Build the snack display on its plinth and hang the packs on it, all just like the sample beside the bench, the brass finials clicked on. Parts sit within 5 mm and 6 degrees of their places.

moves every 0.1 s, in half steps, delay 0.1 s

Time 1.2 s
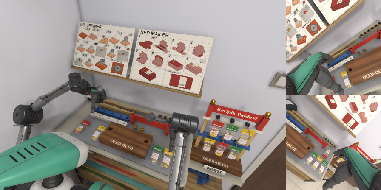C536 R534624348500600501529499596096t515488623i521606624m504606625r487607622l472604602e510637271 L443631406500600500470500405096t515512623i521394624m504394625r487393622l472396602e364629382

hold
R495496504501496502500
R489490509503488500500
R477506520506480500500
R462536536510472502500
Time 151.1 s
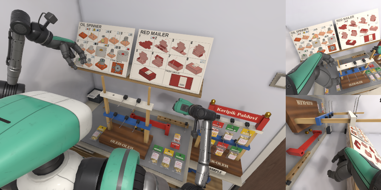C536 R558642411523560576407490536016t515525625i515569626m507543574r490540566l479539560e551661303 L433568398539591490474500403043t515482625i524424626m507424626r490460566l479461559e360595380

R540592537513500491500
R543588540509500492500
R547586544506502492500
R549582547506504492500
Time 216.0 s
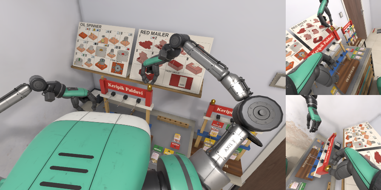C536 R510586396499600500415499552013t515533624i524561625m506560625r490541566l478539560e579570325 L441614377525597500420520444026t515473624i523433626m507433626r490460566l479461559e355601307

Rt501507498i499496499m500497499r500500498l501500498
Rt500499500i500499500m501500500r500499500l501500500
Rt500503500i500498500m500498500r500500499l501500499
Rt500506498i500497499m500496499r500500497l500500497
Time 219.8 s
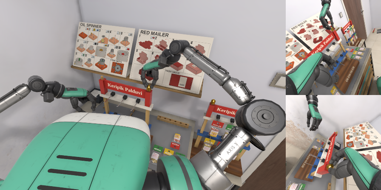C536 R509590396498600502415497553011t515534625i524558626m507561626r490540566l478539559e581572324 L441614376525597500420520444026t515473624i523433626m507433626r490460566l479461559e355601307

R502510506t500502498i500509499m499498496
R501508504t500500498i500510499m499500496
Rt500499499i500510500m500500497
R502506499t500497499i500502501m500500498
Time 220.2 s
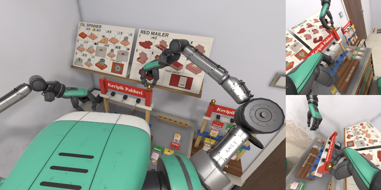C536 R510590396499600501415499552015t515534624i524565624m506562624r490540566l478539559e581572325 L441614377525597500420520444026t515473624i523433626m507433626r490460566l479461559e355601307

R502508499t500496500m500501499
R500508500t500496500m500502500
R501508502t500497500i500498500m500503501
R501506502t500498501i500499500m500504502
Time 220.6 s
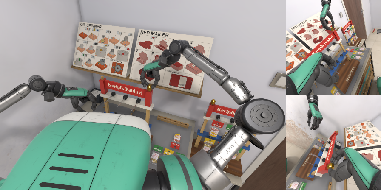C536 R510591396499600500415499552021t515529623i524568625m506564622r490540566l478539559e581572324 L441614376525597500420520444026t515473624i523433626m507433626r490460566l479461559e355601307

R500502500t500504500i499497499m500501501r500500499l500500499
Rt501509499i499496499m500498500r500500497l501500497
R499500498t500502501i500496500m500498501r500500501l501500500
Rt500496501m500498501r500500501
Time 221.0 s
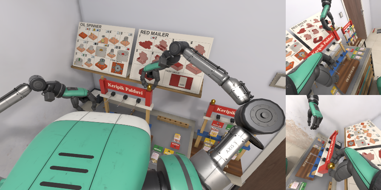C536 R510592396499600500415499552019t515531623i523565625m506566624r490540565l478539558e581572324 L441614376525597500420520444026t515473624i523433626m507433626r490460566l479461559e355601307

R500502500t499500500i500501500m500501500
Rt501508498i499499499m500499499r500500498l500500498
Rt501514496i499495498m500495498r500500497
Rt501512497
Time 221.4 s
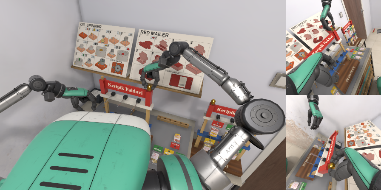C536 R510592396499600500415499552019t515531624i523564625m506565624r490540565l479539559e582572324 L441614376525597500420520444026t515473624i523433626m507433626r490460566l479461559e355601307

Rr500500497l501501497
Rr500500497
hold
Rr500500497l500500498
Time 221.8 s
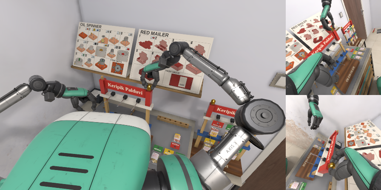C536 R510592396499600500415499552016t515533624i523563625m507565624r490540561l479540555e582572324 L441614376525597500420520444026t515473624i523433626m507433626r490460566l479461559e355601307

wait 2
R500496500r500501498l500501498
R500492500
R500488500
R499488498m499494498r500501499l500501499
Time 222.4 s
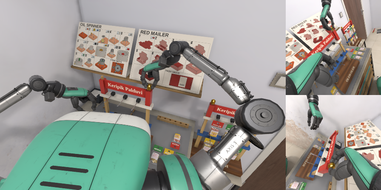C536 R510592396499600500415499552016t515533624i523563625m507565625r490541558l479541552e581572324 L441614377525597500420520444026t515473624i523433626m507433626r490460566l479461559e355601307

R499492498
hold
Rm500494498r499501499
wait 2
R502502499
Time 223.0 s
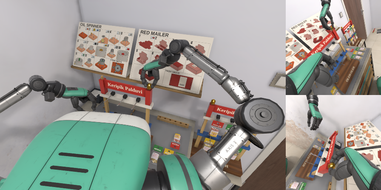C536 R510591396499600500415499552016t515533624i523563625m506564625r490542556l478542551e581572325 L441614377525597500420520444026t515473624i523433626m507433626r490460566l479461559e355601307

R502504499
R499506498
R499504498t500508498i500496500m500496499
Rt500503500i500499500m500499500
